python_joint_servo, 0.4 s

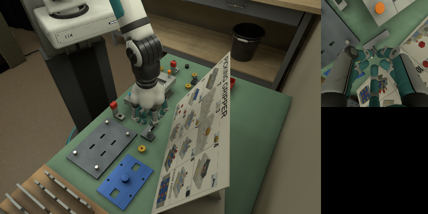R joints -5 33 115 0 32 -18, 532 42 91, -1 0 -100, 92 39 -1, 25, tips 0 -20 146, 20 -6 147, 12 17 146, -12 16 147, -20 -6 146. Torso joints 775. Base. Camera 938 -186 636, -57 38 -73, 57 82 -2
arm.servo_j([-0.087, 0.579, 2.004, -0.001, 0.563, -0.316])
arm.gripper.move(0.025)
arm.move_thumb(0.000, -0.020, 0.146)
arm.move_index(0.020, -0.006, 0.147)
arm.move_middle(0.012, 0.017, 0.146)
arm.move_ring(-0.012, 0.016, 0.147)
arm.move_little(-0.020, -0.006, 0.146)
torso.move(0.775)
base.move(0.000, 0.000, 0.000)

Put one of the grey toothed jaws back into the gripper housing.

arm.servo_j([-0.060, 0.633, 1.953, -0.001, 0.552, -0.307])
arm.move_thumb(0.000, -0.020, 0.147)
arm.move_middle(0.012, 0.016, 0.146)
arm.move_little(-0.019, -0.006, 0.146)
